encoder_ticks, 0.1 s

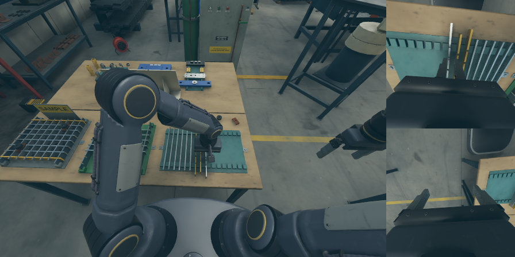R joints 21 -1 -18 98 -17 71 -36, 294 -489 258, 0 0 -100, 0 100 0, 110. L joints -38 49 0 104 -24 43 58, 370 -50 77, 0 1 -100, 0 100 1, 17. Torso joints 521. Base. Camera 46 0 722, 60 2 -80, 3 -100 0
2289,2036,1838,3164,1859,2852,1640,110,1612,2602,2052,3234,1776,2534,2711,17,521,0,0,2048

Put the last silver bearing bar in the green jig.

2289,2035,1838,3164,1859,2852,1640,110,1608,2615,2051,3229,1776,2525,2718,17,521,0,0,2048
